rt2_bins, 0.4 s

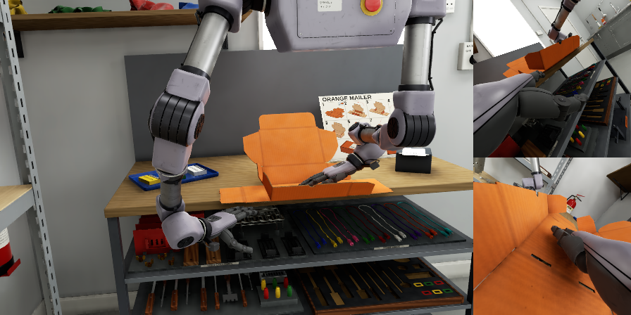R 282 -96 766, -5 23 -97, 7 97 23, 29, tips 56 104 74, 30 143 97, 5 154 102, -20 145 98, -44 122 86. L 127 231 717, 39 -40 -83, -57 60 -56, 96, tips 78 -31 107, 30 -143 97, 5 -154 102, -20 -144 97, -44 -122 85. Base. Camera -893 311 1214, 97 -8 -23, -10 -99 -4

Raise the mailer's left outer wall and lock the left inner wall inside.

0 128 128 128 128 128 128 217 128 128 128 128 128 128 128 128 128 128 129 128 128 128 128 158 129 139 127 127 120 1 128 128 128 128 128 128 128 128 128 128 128 128 128 128 128 128 128 128
